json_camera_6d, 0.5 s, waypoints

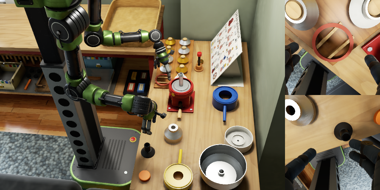R 41 150 1634, 8 69 72, -40 68 -61, 57, tips 0 -38 145, 12 36 146, -12 36 146. L 123 -138 2019, 7 68 72, 51 60 -62, 115, tips 0 67 145, 12 -65 147, -12 -65 147. Base. Camera 2190, -9 -69 -72
{"right": {"position": [0.041, 0.150, 1.634], "rotation": [0.913, 0.237, -0.333, -0.401, 0.682, -0.612], "gripper": 0.057, "thumb": [0.000, -0.038, 0.145], "index": [0.012, 0.036, 0.146], "middle": [-0.012, 0.036, 0.146]}, "left": {"position": [0.123, -0.138, 2.019], "rotation": [0.855, -0.418, 0.307, 0.514, 0.597, -0.617], "gripper": 0.115, "thumb": [0.000, 0.067, 0.145], "index": [0.012, -0.065, 0.147], "middle": [-0.012, -0.065, 0.147]}, "base": [0.000, 0.000, 0.000]}

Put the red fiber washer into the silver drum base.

{"right": {"position": [0.041, 0.150, 1.634], "rotation": [0.913, 0.237, -0.333, -0.401, 0.682, -0.612], "gripper": 0.058, "thumb": [0.000, -0.038, 0.145], "index": [0.012, 0.037, 0.146], "middle": [-0.012, 0.037, 0.146]}, "left": {"position": [0.128, -0.100, 2.058], "rotation": [0.850, -0.423, 0.314, 0.521, 0.593, -0.613], "gripper": 0.111, "thumb": [0.000, 0.063, 0.146], "index": [0.012, -0.062, 0.147], "middle": [-0.012, -0.062, 0.147]}, "base": [0.000, 0.000, 0.000]}
